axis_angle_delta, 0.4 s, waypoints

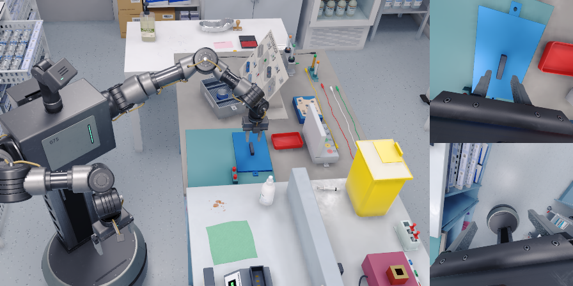R 555 -99 253, 0 0 -100, 0 -100 0, 110. L 427 705 97, 0 0 -100, 61 79 0, 42. Base. Camera 1319 -423 1532, -49 49 -72, 68 74 4

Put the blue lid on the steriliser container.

right position: 0.0 0.0 0.0
left position: 0.1 0.0 -6.3; rotation: -0.06 0.30 -0.95 0.6
base: 0.0 0.0 0.0
